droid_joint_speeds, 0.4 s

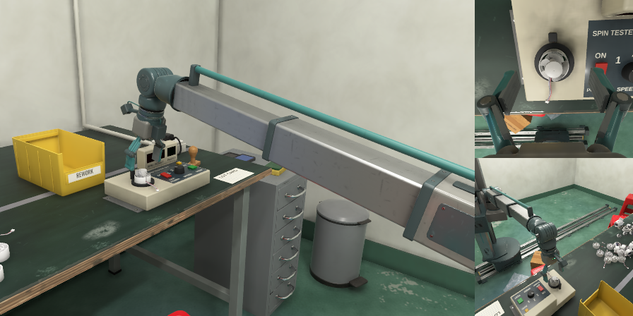R joints 72 99 264 254 1 -86 -6, 371 -966 106, 9 -21 -97, -91 -41 0, 82. Torso joints 405. Base. Camera 702 42 473, -50 -81 -31, -86 51 5

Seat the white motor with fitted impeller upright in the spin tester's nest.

[0.01, 0.13, -0.023, -0.022, 0.00, -0.13, -0.01, 0.00, 0.000, 0.000, 0.000, 0.000]
